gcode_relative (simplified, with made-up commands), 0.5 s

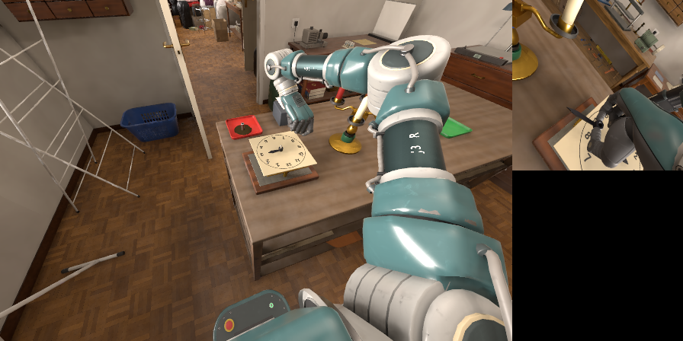R 535 -333 975, -2 1 -100, -95 -32 1, 4, tips 18 33 106, 18 59 108, 6 45 63, -10 42 56, -22 42 51. Base. Head -20 50. Camera 127 -30 1356, 60 -22 -77, -34 -94 0

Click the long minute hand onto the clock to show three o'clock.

G91 G1 X-6.6 Y21.2 Z2.9 A0.3 B0.7 C-33.5 S0.0
